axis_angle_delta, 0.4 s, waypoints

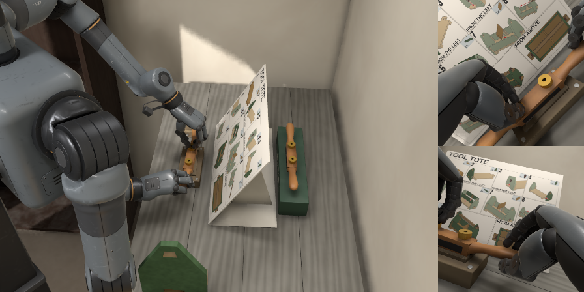R 386 -54 66, 69 -7 -72, 51 -65 55, 21, tips 17 28 124, 25 63 125, 6 66 125, -13 41 65. L 512 36 84, -1 -1 -100, -44 90 0, 2, tips 26 -38 122, 25 -58 123, 6 -55 122, -14 -43 57. Base. Camera -188 -747 1063, 53 50 -69, 69 -72 0

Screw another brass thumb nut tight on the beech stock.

right position: 0.2 0.0 -0.1; rotation: 0.43 0.89 -0.14 0.1; gripper: 1.9; thumb: 0.0 0.2 -0.1; index: 0.0 0.0 0.0; middle: 0.0 -0.2 0.0; ring: 0.0 0.0 -0.1
left position: -0.1 0.1 -0.2; rotation: 0.36 0.23 -0.90 0.9; gripper: 0.3; thumb: -0.7 0.2 0.0; index: 0.1 -0.5 0.1; middle: 0.0 -0.8 0.1; ring: 0.0 0.1 0.5
base: 0.0 0.0 0.0
